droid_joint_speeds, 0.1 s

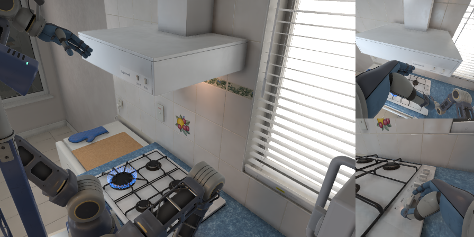R joints -11 73 11 123 -28 -64 40, 561 142 44, -13 71 -69, 99 17 0, 29, tips 13 11 104, 13 67 105, 5 37 63, -9 34 55. L joints -7 -38 -29 67 3 100 47, 285 260 859, 48 -59 -65, -67 -73 17, 81, tips 13 10 103, 18 -89 104, 3 -89 105, -11 -90 102. Torso joints 769. Camera 151 -556 1041, 45 76 -47, 86 -50 1

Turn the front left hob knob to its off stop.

[0.00, 0.00, 0.00, 0.00, 0.00, 0.00, 0.00, 0.73, 0.000, 0.000, 0.000, 0.000, 0.000, 0.000, 0.000, 0.000, 0.000, 0.000, 0.000, 0.000, 0.00, 0.00, 0.00, 0.00, 0.00, 0.00, 0.00, 0.00, 0.000, 0.000, 0.000, 0.000, 0.000, 0.000, 0.000, 0.000, 0.000, 0.000, 0.000, 0.000, 0.000]
